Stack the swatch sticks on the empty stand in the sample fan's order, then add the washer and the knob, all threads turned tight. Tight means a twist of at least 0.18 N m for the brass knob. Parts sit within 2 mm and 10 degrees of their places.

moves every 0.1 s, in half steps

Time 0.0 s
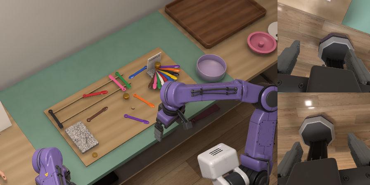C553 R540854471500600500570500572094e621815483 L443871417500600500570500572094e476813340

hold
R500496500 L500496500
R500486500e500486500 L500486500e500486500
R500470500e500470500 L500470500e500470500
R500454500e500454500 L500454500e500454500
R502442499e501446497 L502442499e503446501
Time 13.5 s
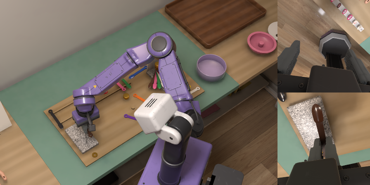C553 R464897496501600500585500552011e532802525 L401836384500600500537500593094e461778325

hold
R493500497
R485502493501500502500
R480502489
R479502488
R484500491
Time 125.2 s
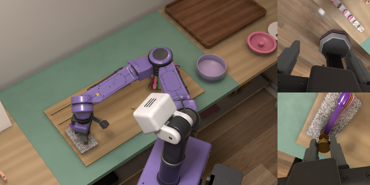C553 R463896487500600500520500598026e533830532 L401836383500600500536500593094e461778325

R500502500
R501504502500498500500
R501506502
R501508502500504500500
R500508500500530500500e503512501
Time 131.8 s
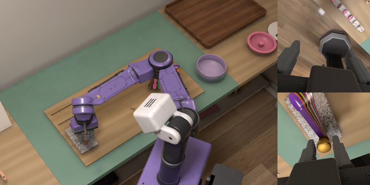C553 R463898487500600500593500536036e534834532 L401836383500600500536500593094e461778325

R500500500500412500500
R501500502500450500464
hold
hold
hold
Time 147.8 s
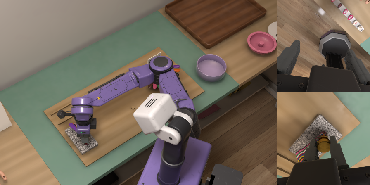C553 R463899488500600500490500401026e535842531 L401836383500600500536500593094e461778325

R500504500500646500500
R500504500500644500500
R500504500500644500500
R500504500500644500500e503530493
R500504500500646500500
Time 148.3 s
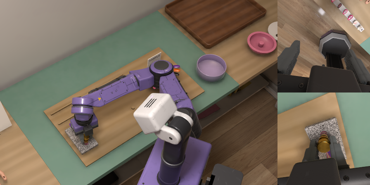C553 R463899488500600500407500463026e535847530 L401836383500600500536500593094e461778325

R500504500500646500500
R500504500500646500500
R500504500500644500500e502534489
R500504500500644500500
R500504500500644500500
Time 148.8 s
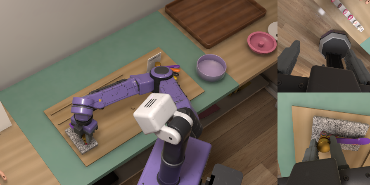C553 R463899488500600500424500565026e536854528 L401836383500600500536500593094e461778325

R500504500500642500500
R500504500500628500500
R500504500500608500500
R500504500500568500500
R500504500500534500500
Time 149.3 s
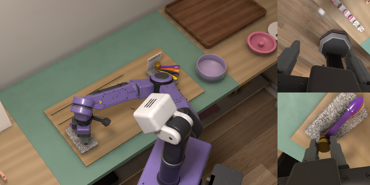C553 R463899488500600500501500600026e536859526 L401836383500600500536500593094e461778325

hold
hold
hold
R500504500500500500510
hold
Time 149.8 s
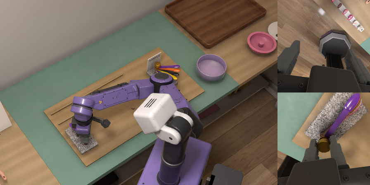C553 R463899488500600500506500600026e536860526 L401836383500600500536500593094e461778325

hold
hold
R500498500501492502500
R500498500500454500500e502494503
R500496500500410500500
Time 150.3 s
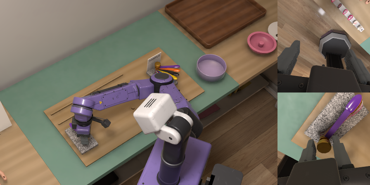C553 R463899487500600500498500600036e536860526 L401836383500600500536500593094e461778325

R500496500500378500500
R502498499500364500500
R502500499500362500500
R501500502500362500500
R500500500500362500500e498476508
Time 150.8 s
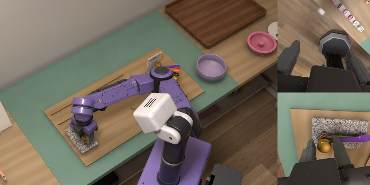C553 R463899487500600500416500554036e536853528 L401836383500600500536500593094e461778325

R500498500500362500500
R500500500500362500500
R500498500500362500500
R500500500499362498500
R500500500500362500500e498480504
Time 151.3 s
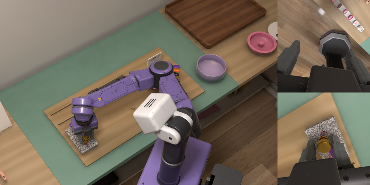C553 R463899487500600500411500454036e535847530 L401836383500600500536500593094e461778325

R500500500500362500500
R500500500500362500500
R500498500500362500500
R501498502500362500500
R500500500500362500500e499484503
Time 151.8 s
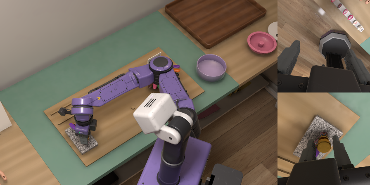C553 R463899488500600500495500400036e534842531 L401836383500600500536500593094e461778325

R500500500500362500500
R500500500500362500500
R500498500500362500500
R500500500500362500500
R500500500500368500500e498484501
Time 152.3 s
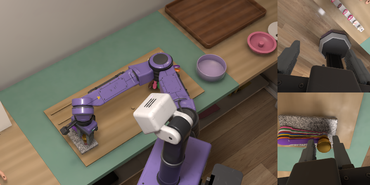C553 R463899488500600501578501437036e534837531 L401836383500600500536500593094e461778325

R500500500499396498500
R500500500500432500464
R500500500500466500500
hold
hold
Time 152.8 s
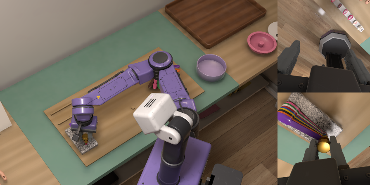C553 R463899488500600500600500493027e534836532 L401836383500600500536500593094e461778325

R500500500500504500500
R500500500500530500500
R500502500500562500500
R500502500500598500500e502516499
R500502500500620500500
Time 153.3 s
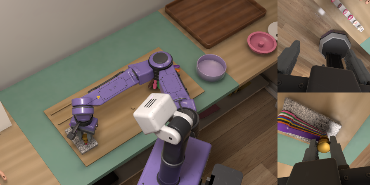C553 R463899488500600500596500472027e534837531 L401836383500600500536500593094e461778325

R500502500500634500500
R500502500500638500500e503524498
R500502500500640500500
R500502500500640500500
R500502500500640500500
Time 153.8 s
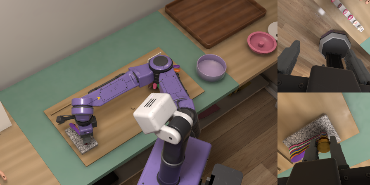C553 R463899488500600500517500401027e534841531 L401836383500600500536500593094e461778325

R500502500500640500500e506524498
R500502500500640500500
R500502500500640500500
R500504500500640500500
R500506500500640500500e503530493
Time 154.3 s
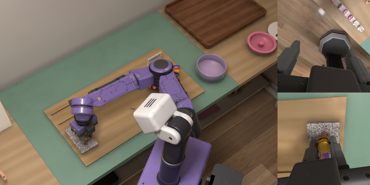C553 R463899487500600500422500437027e535846530 L401836383500600500536500593094e461778325

R500506500500640500500
R500506500500640500500
R500506500500640500500
R500506500500636500500e503532491
R500506500500624500500
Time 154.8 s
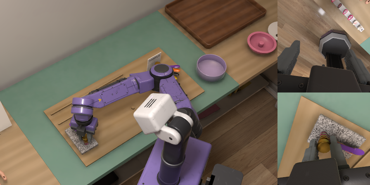C553 R463899487500600500406500535027e536852529 L401836383500600500536500593094e461778325

R500506500500604500500
R500504500500568500500
R500504500
hold
hold
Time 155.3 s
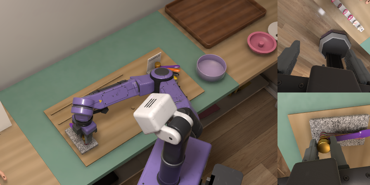C553 R463900487500600500433500574027e536855528 L401836383500600500536500593094e461778325

hold
R500504500500502500524
hold
R500502500
hold
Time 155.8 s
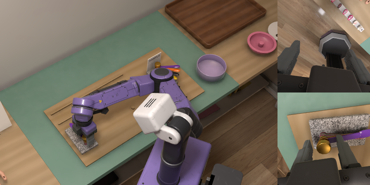C553 R463900488500600500434500575050e536855528 L401836383500600500536500593094e461778325

R502494499
R502484499
R502464499
R504440499500500500503
R512420496500500500520
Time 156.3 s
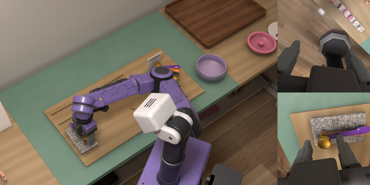C553 R463895487499600500434500575054e535853528 L401836383500600500536500593094e461778325

R529410492
R543410488499500498518
R549416486
R544430486500500500505e515460511
R534450489
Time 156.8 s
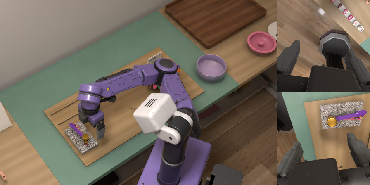C553 R471876485499600500434500575094e538844531 L401836383500600500536500593094e461778325

R520470494
hold
R503496501
hold
hold
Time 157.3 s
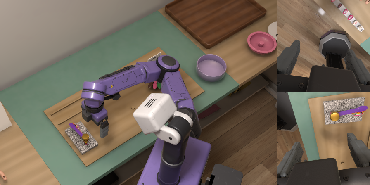C553 R473872484499600500434500575094e539842532 L401836383500600500536500593094e461778325

hold
hold
hold
hold
hold
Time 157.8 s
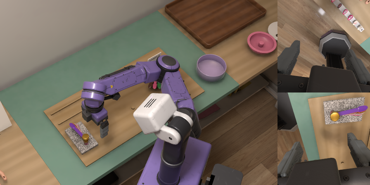C553 R473873484500600500434500575094e539842532 L401836383500600500536500593094e461778325

done
